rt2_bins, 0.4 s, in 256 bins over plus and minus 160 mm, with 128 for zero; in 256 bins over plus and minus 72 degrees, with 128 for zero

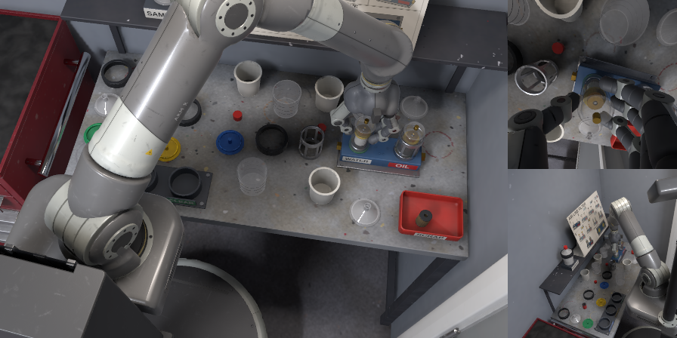R 495 -401 123, 0 -2 -100, 29 -96 2, 42, tips 0 -29 175, 30 18 175, 0 36 178, -30 21 176. Base. Camera -183 -330 1199, 43 12 -90, 24 -97 -1

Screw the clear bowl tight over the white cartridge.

0 130 128 128 128 128 46 209 128 128 128 128 128 128 128 128 128 128 128 128 128 128 128
